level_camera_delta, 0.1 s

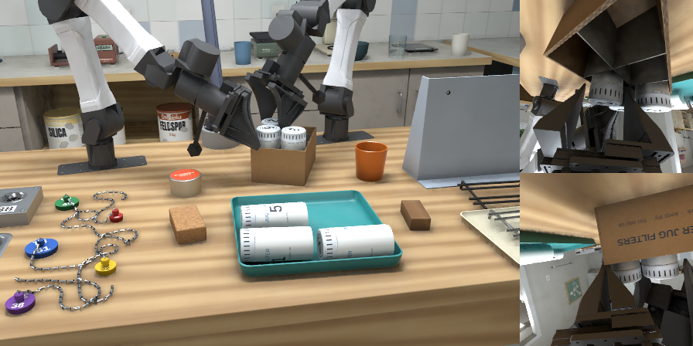R -16 342 996, 87 45 -21, 24 1 97, 2. L 29 325 1075, -49 81 -32, 53 -1 -85, 66. Camera 426, 0 38 93, 100 1 0

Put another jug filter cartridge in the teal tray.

R500500500500500500498 L500501500500500500487
